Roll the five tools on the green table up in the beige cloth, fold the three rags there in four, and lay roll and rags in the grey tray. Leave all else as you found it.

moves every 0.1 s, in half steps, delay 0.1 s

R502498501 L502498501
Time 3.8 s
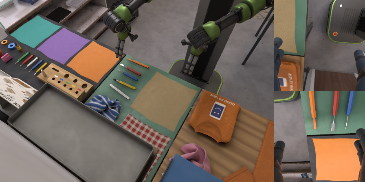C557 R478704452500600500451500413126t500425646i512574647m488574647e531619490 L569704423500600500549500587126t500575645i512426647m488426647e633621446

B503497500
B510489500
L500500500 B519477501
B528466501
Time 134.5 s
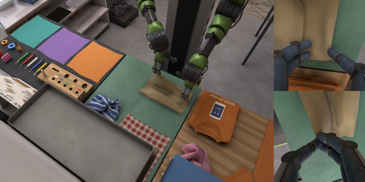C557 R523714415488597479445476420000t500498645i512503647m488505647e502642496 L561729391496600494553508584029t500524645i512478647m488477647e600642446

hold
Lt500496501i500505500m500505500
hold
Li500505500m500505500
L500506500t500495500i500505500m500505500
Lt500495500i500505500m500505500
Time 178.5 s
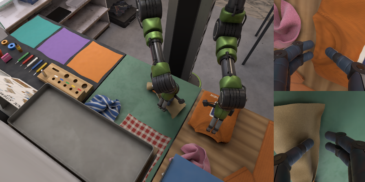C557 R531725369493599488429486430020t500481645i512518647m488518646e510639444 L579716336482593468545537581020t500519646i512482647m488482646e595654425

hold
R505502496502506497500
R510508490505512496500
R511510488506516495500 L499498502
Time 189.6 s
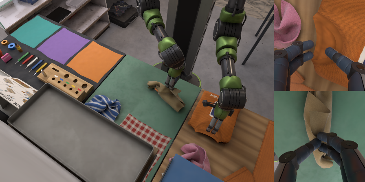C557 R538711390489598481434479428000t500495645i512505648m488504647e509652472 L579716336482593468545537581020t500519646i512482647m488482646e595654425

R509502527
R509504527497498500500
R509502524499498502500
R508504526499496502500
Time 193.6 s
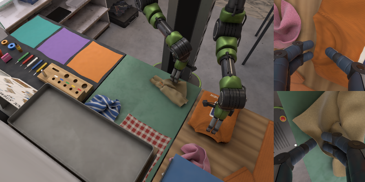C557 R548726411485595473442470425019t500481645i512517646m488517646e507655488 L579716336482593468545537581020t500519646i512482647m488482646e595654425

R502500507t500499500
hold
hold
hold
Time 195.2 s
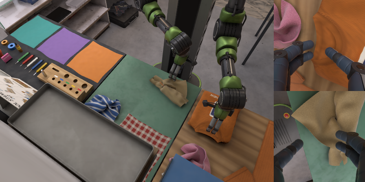C557 R546717412488596477445474421060t500461646i512537646m488538646e506655489 L579716336482593468545537581020t500519646i512482647m488482646e595654425

R458470476503498500500
R456472472503498500500
R455476471
R455482471502498501500
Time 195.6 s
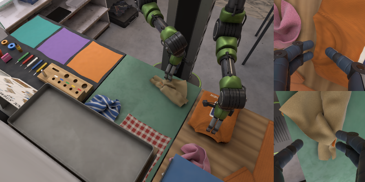C557 R540713408488597478445475420060t500461646i512537646m488538646e506655488 L579716336482593468545537581020t500519646i512482647m488482646e595654425

R457490475
R460494477499498502500
R461496478
R461496478498500503500
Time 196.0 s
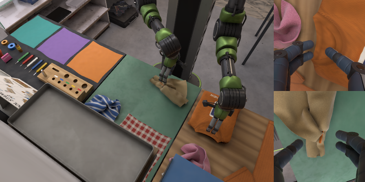C557 R531711403488597478447475419060t500461646i512538646m488538646e506655484 L579716336482593468545537581020t500519646i512482647m488482646e595654425

R461496478498500503500
R461498478
R461498478497500500500
R465498481497500500500
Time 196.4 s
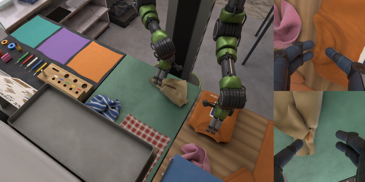C557 R525710399487597477447474419060t500461646i512538646m488538646e505655482 L579716336482593468545537581020t500519646i512482647m488482646e595654425

R475498486
hold
hold
hold
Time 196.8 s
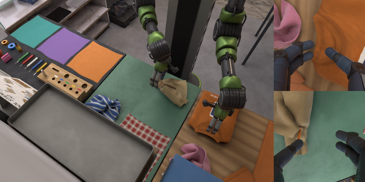C557 R522710396487596476447473420060t500461646i512538646m488538646e505654481 L579716336482593468545537581020t500519646i512482647m488482646e595654425

R493500512499500502500t500504500i500496500m500496500 L488490513t500504499i500496500m500496500
R484500521t500512500i500488500m500488500 L476482525499500502500t500512499i500488500m500488500
R478500529496500502500t500512500 L466476535497500500500t500519500i500481500m500480500
R478498529496500502500t500511500i500489500m500489500 L467476537496500502500t500516500
R480500530496500502500t500504499i500497500m500497500 L465478539496500502500
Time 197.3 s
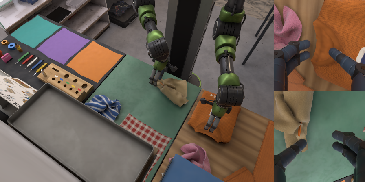C557 R519710399486596475447472420040t500471646i512528647m488528646e504655486 L575714339482592467545538581046t500533646i512469647m488469647e595655429

R482500527496500502500t500503500i500497500m500498500 L468480539495500504500
R482502527t500504499i500498499m500498499 L468482539495502504500
R483502525496500502500t500508498i500494499m500494499 L470484540495502504500
R483502525496500502500t500501500i500499500m500499500 L470486540495502504500
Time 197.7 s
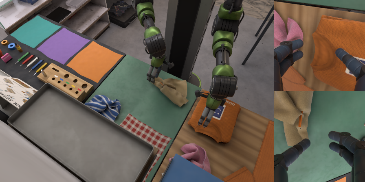C557 R516711404485595473447469421031t500476645i512524646m488525646e503656491 L570710346480591464545541580059t500539645i512463647m488462646e596655436

R485502524496500502500t500505499i500496500m500496500 L469490541495500504500
R487502523496500502500t500496501i500501501m500501501 L470492540
R489502522t500497501 L469494541
R489502522 L471496541499500502500
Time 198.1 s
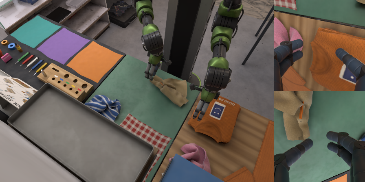C557 R513711408484594471448467421026t500479645i512521646m488522646e502656496 L564709352478590462544544578060t500539645i512463647m488462646e598656442

R488502519499500502500 L470498543
R490502520i500501500 L472498544497500500500
R491504518 L473498545
R491504518 L473500545500500500500
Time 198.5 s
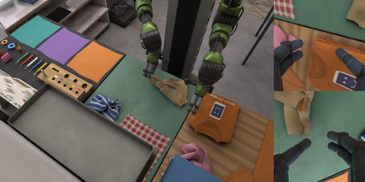C557 R511712411484594470448466421029t500476645i512523647m488523647e502656500 L559708360478589461544545578060t500539645i512463647m488462646e600656447

R492504517 L475500546
R492504517 L475502546
R492504517 L475500549
R492504517 L475502549
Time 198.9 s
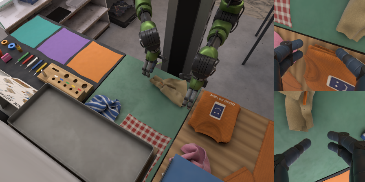C557 R510713413484594470448466421030t500476645i512523647m488523647e501656502 L555709367479590461544545578060t500539645i512463647m488462646e602656451

R494506515 L474502551503502500500
R495506514 L476504552
R495506514 L477504550504500498500
R498506513 L479506551504500498500
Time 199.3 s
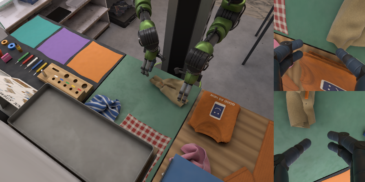C557 R509714416484594470448466421030t500476645i512523647m488523647e501656505 L550709376479590462544543578060t500539645i512463647m488462646e605655453

R498504513 L480506550504500498500
L487504538
hold
R500500503
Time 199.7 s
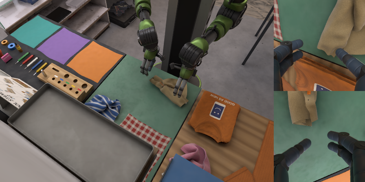C557 R508714417484594470448466422030t500476645i512523647m488523647e501656506 L547710383480591464545541579060t500539645i512463647m488462646e607655454

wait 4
L502500501
hold
hold
L511508498501504498500t500492500i500508500m500508500
L524518495501508496500t500488500i500512500m500512500
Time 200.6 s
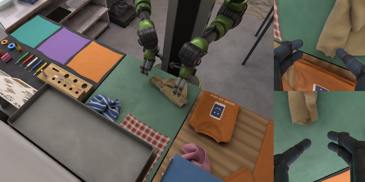C557 R508715418484594470448466421030t500476645i512523647m488523647e501656506 L547710383480591464545541579060t500539645i512463647m488462646e607655455

L530526493502512494500t500488500i500512500m500512500
L532526491503512492500t500489500i500511500m500512500
L529524492504514491500t500496499i500503499m500502499
L526524492507514490500t500497500i500503500m500502500
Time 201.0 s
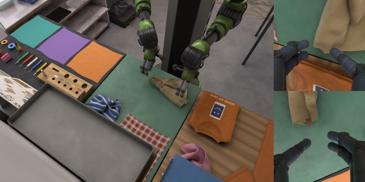C557 R508715418484594470448466421030t500476645i512523647m488523647e501656506 L552715382481592467552538577032t500525646i512476647m488476646e606655455

L522524494507514490500t500498500i500502500m500501500
L519522495504512491500t500493498i500506499m500506499
L515522496502512491500t500499500i500501500m500500501
L511522498500512493500t500495499i500504499m500503500
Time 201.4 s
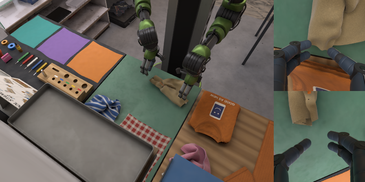C557 R508715417484594470448466421030t500476645i512523647m488523647e501656506 L556719381483594472560533573025t500521644i512479646m488478646e605655453

L506520499503512492500t500502501i500499501m500500501
L503520500506510492500t500497499i500503499m500503499
L501518498508508493500t500502501i500499501m500501500
L501518498506508495500t500502501
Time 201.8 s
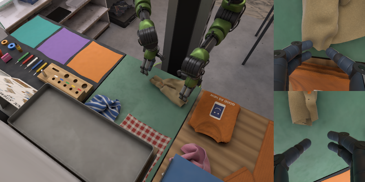C557 R508714418484594470448466421030t500476645i512523647m488523647e501656506 L557723380486596475566528570023t500520644i512480646m488479646e603656451

L501518498504508495500
L501518498504508495500
L500516497505508494500
L500514497506508495500
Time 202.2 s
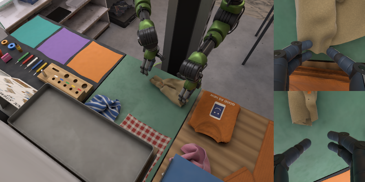C557 R508715418484594470448466422030t500476645i512523647m488523647e501656506 L557726380488597479570524567025t500522646i512479647m488479646e601656449

L498510499
hold
L499502502501500498500
L500500503
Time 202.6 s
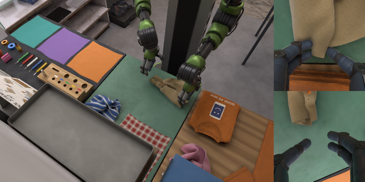C557 R508715417484594470448466421030t500476645i512523647m488523647e501656506 L557728379489598481572521566025t500522646i512479647m488479646e600656447

hold
hold
Li500499499
hold
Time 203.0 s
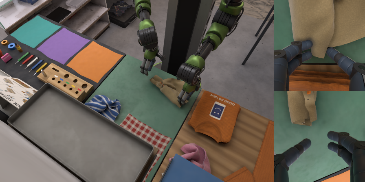C557 R508715418484594470448466421030t500476645i512523647m488523647e501656506 L557728379489598482572520566025t500522646i512479647m488479646e600656447

hold
hold
Li500500501
Lt500495500i500503501m500504500
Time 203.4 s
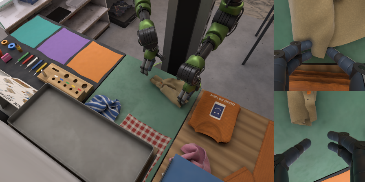C557 R508715418484594470448466421030t500476645i512523647m488523647e501656506 L557728379489598482572520566026t500522646i512479646m488479646e600656447

hold
Lt500495500i500505500m500504500
Lt500495500i500505500m500504500
Lt500495500i500505500m500504500
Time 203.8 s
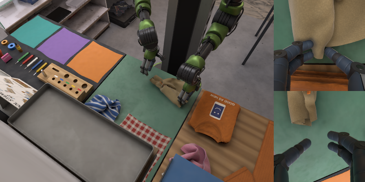C557 R508715418484594470448466421030t500476645i512523647m488523647e501656506 L557728379489598482572520566017t500517646i512482647m488483646e600656447

Lt500495500i500505500m500504500
Lt500494500i500506500m500505501
Lt500494499i500507499m500505500
Lt500496499i500505499m500505500
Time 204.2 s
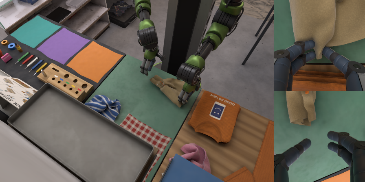C557 R508715418484594470448466421030t500476645i512523647m488523647e501656506 L557728379489598482572520566011t500513646i512483648m488488647e600656447

Lt500499499i500504498m500506499
Lm500507499
Lt500498499m500507499
Lm500502499
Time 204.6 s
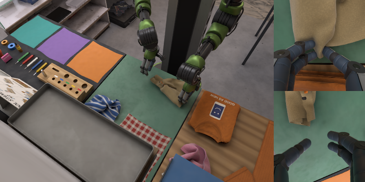C557 R508715418484594470448466421030t500476645i512523647m488523647e501656506 L557728379489598482572520566010t500514646i512484647m488490648e600656447

Lt500492497i500506498m500506497
hold
hold
Li500506498
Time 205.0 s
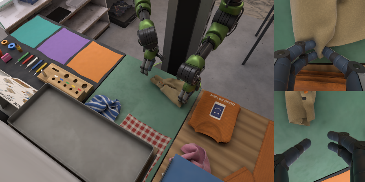C557 R508715418484594470448466422030t500476645i512523647m488523647e501656506 L557728379489598482572520566007t500512645i512485647m488490647e600656447

L502502501
hold
hold
hold
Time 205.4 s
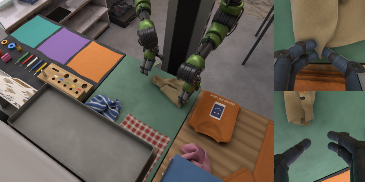C557 R508715418484594470448466421030t500476645i512523647m488523647e501656506 L557728379489598482572520566005t500511645i512487646m488491646e600656447

hold
hold
hold
hold
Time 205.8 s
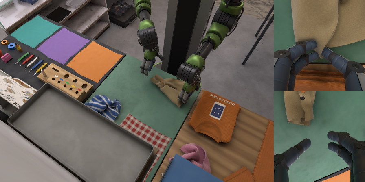C557 R508715418484594470448466422030t500476645i512523647m488523647e501656506 L557727379489598482572520566003t500510645i512487646m488492646e600656447

hold
hold
hold
hold
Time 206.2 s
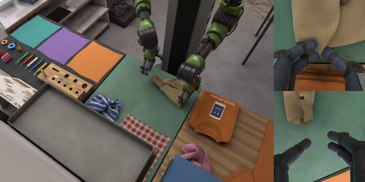C557 R508715418484594470448466421030t500476645i512523647m488523647e501656506 L557727379489598481572520566001t500509644i512488646m488493646e600656447

hold
hold
hold
hold
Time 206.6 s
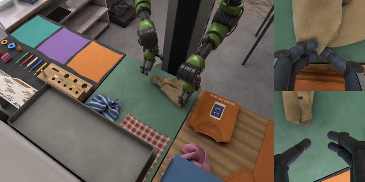C557 R508715418484594470448466421030t500476645i512523647m488523647e501656506 L557728379489598482572520566001t500509644i512488646m488493646e600656447

hold
hold
hold
hold
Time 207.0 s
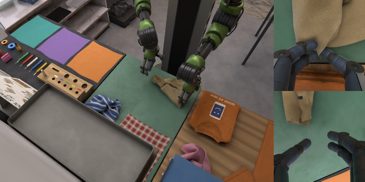C557 R508715418484594470448466421030t500476645i512523647m488523647e501656506 L557728379489598482572520566001t500509644i512488646m488493646e600656447

hold
hold
hold
hold
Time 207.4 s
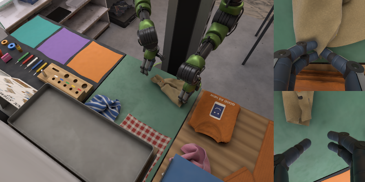C557 R508715418484594470448466421030t500476645i512523647m488523647e501656506 L557728379489598482572520566001t500509644i512488646m488493646e600656447

hold
hold
hold
hold
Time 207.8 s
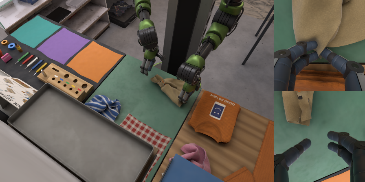C557 R508715418484594470448466421030t500476645i512523647m488523647e501656506 L557728379489598482572520566001t500509644i512488646m488493646e600656447

hold
hold
hold
hold
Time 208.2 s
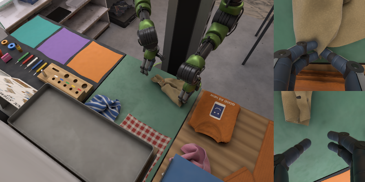C557 R508715418484594470448466421030t500476645i512523647m488523647e501656506 L557728379489598482572520566001t500508644i512488646m488493646e600656447

hold
hold
hold
hold
hold
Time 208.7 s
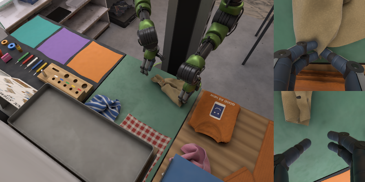C557 R508715418484594470448466421030t500476645i512523647m488523647e501656506 L557728379489598482572520566001t500508644i512488646m488493646e600656447

hold
hold
hold
hold
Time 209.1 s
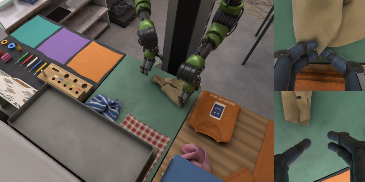C557 R508715418484594470448466421030t500476645i512523647m488523647e501656506 L557728379489598482572520566001t500508644i512488646m488493646e600656447

hold
hold
hold
hold
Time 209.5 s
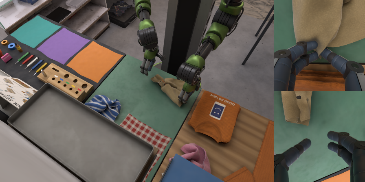C557 R508715418484594470448466421030t500476645i512523647m488523647e501656506 L557728379489598482572520566001t500508644i512488646m488493646e600656447

hold
hold
hold
hold
hold
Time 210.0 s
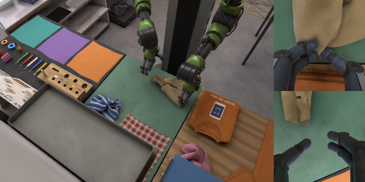C557 R508715418484594470448466421030t500476645i512523647m488523647e501656506 L557728379489598482572520566001t500508644i512488646m488493646e600656447

hold
hold
L503500502499500502500
L502498501
L502496501497500500500
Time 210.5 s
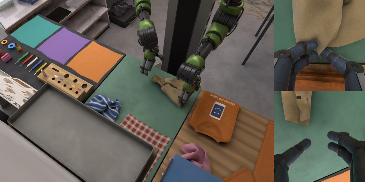C557 R508715418484594470448466421030t500476645i512523647m488523647e501656506 L557727379489598481572521566001t500508644i512489646m488493646e600656447

L500494503
L500492503t500498499i500502499m500503499
L500490500499500502500t500498499i500502499
L500488500496500502500t500497499i500502499m500503499
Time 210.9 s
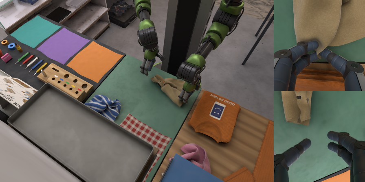C557 R508715417484594470448466421030t500476645i512523647m488523647e501656506 L557727379489597480572521566000t500507644i512491645m488494645e601656448

L498486499495500504500t500496499i500503500m500504499
L497484500492498504500t500496498i500503499
L497482498491498506500t500495498i500503499m500505498
L497482498491498506500t500494497i500504498m500507497
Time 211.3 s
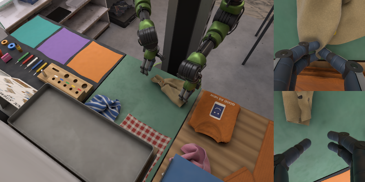C557 R508714418484594470448466421030t500476645i512523647m488523647e501656506 L556724379487596477571525565000t500506643i512493645m488495646e602656449

L497482498492498507500t500493497
L496486499t500492497i500505499m500508497
Lt500492496i500505498
hold
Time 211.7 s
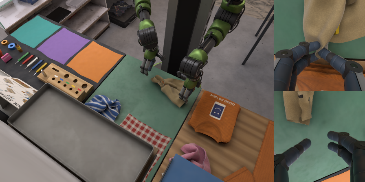C557 R508715418484594470448466421030t500476645i512523647m488523647e501656506 L556722378484595473570530565000t500506643i512493644m488495646e603656451

Lt500492496i500505498m500509496
L502498501
hold
L500498500
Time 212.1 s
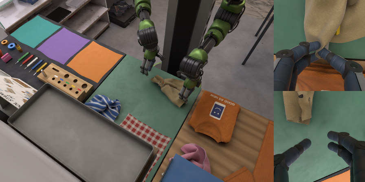C557 R508715417484594470448466421030t500476645i512523647m488523647e501656506 L556721378484595473570530565000t500506643i512493645m488495646e603656451

L495490496497500500500
L487482490
L482476487496498502500
L482478484495498504500
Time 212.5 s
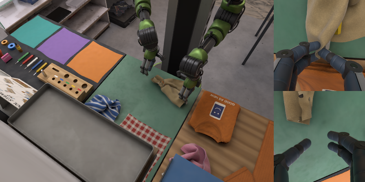C557 R508714418484594470448466421030t500476645i512523647m488523647e501656506 L554720377484595472570531565000t500506643i512493645m488495646e602656450

L482482484495498504500
L481484485
L481488485496500502500
L481492485
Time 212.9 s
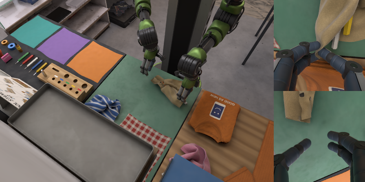C557 R508715418484594470448466421030t500476645i512523647m488523647e501656506 L551717374483594470569533565000t500506643i512493645m488495646e601656448

L479496484
L479500484499498502500
L478504486
L476506485
